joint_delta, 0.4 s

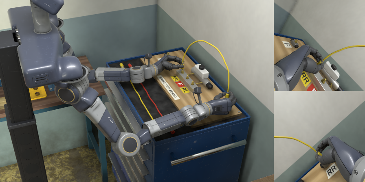R joints 36 45 -55 59 56 -2 58, 758 -215 87, 69 71 -15, 73 -68 13, 9, tips 16 35 124, 23 59 125, 6 60 125, -10 43 56, -22 42 51. L joints 13 28 -49 79 -58 -47 156, 679 87 87, 89 -43 -15, -45 -89 -13, 9, tips 16 -35 124, 24 -59 125, 6 -60 126, -10 -43 56, -22 -42 51. Torso joints 638. Base. Camera -105 -1406 1124, 28 76 -58, 94 -35 -1

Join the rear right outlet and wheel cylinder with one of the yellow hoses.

R515524423474523561528491t501518494i499491497m499491496r500500500l501499501 L493501503480497503518491t501481493i498509497m499510496r500500500l500500500
